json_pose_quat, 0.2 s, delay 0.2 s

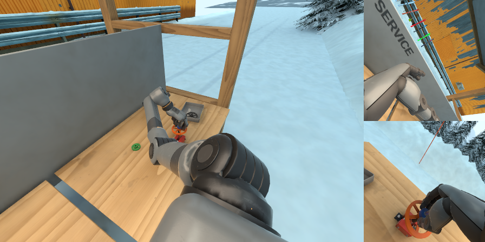R 397 -618 137, 0 -1 -100, -99 -13 0, 22, tips 15 26 123, 25 61 123, 6 68 124, -14 43 56. L 533 319 628, 31 -95 9, -92 -27 30, 96, tips 17 13 122, 29 -106 123, 6 -107 125, -18 -107 121. Base. Head -62 41. Camera 90 -76 706, 36 -67 -65, -88 -47 0
{"right": {"position": [0.397, -0.618, 0.137], "rotation": [0.003, 0.750, -0.661, 0.002], "gripper": 0.022, "thumb": [0.015, 0.026, 0.123], "index": [0.025, 0.061, 0.123], "middle": [0.006, 0.068, 0.124], "ring": [-0.014, 0.043, 0.056]}, "left": {"position": [0.533, 0.319, 0.628], "rotation": [0.520, 0.598, -0.308, 0.526], "gripper": 0.096, "thumb": [0.017, 0.013, 0.122], "index": [0.029, -0.106, 0.123], "middle": [0.006, -0.107, 0.125], "ring": [-0.018, -0.107, 0.121]}, "base": [0.000, 0.000, 0.000], "head": [-1.077, 0.707]}

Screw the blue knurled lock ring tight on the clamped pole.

{"right": {"position": [0.397, -0.615, 0.136], "rotation": [-0.002, 0.858, -0.514, 0.000], "gripper": 0.044, "thumb": [0.016, 0.013, 0.123], "index": [0.026, 0.078, 0.124], "middle": [0.006, 0.081, 0.124], "ring": [-0.014, 0.041, 0.061]}, "left": {"position": [0.533, 0.320, 0.628]}, "base": [0.000, 0.000, 0.001]}
